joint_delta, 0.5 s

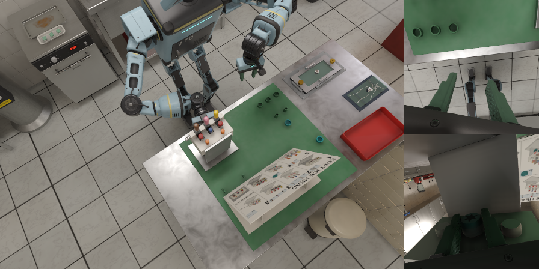R joints 87 44 -89 113 -25 -84 -81, 617 -239 120, 97 -25 0, 25 97 0, 31. L joints 131 19 -92 90 107 -94 52, 490 54 216, 0 0 -100, -33 -94 0, 45. Torso joints 439. Base. Camera 968 -447 1180, -34 16 -93, 55 83 -6

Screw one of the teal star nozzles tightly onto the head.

R508577489524468676541469 L500501500500500500499500 B500500500
